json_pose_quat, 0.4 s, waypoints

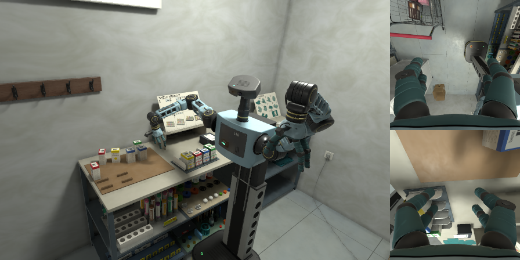R 240 -565 157, -25 1 -97, -6 -100 1, 70, tips 18 -44 131, 19 43 131, -19 42 131, -19 -43 131. L 345 438 581, 0 0 -100, 0 -100 0, 112, tips 19 66 131, 19 -66 131, -19 -66 131, -19 66 131. Base. Camera 1035 783 969, -58 -70 -40, -79 62 6
{"right": {"position": [0.240, -0.565, 0.157], "rotation": [0.001, -0.991, 0.029, 0.127], "gripper": 0.070, "thumb": [0.018, -0.044, 0.131], "index": [0.019, 0.043, 0.131], "middle": [-0.019, 0.042, 0.131], "ring": [-0.019, -0.043, 0.131]}, "left": {"position": [0.345, 0.438, 0.581], "rotation": [0.000, 1.000, 0.000, -0.002], "gripper": 0.112, "thumb": [0.019, 0.066, 0.131], "index": [0.019, -0.066, 0.131], "middle": [-0.019, -0.066, 0.131], "ring": [-0.019, 0.066, 0.131]}, "base": [0.000, 0.000, 0.000]}

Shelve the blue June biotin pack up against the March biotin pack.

{"right": {"position": [0.239, -0.565, 0.158], "rotation": [0.001, -0.992, 0.029, 0.126], "thumb": [0.018, -0.043, 0.131], "ring": [-0.019, -0.042, 0.131]}, "left": {"position": [0.343, 0.438, 0.581], "rotation": [0.000, 1.000, 0.000, -0.001]}, "base": [0.049, 0.000, 0.001]}
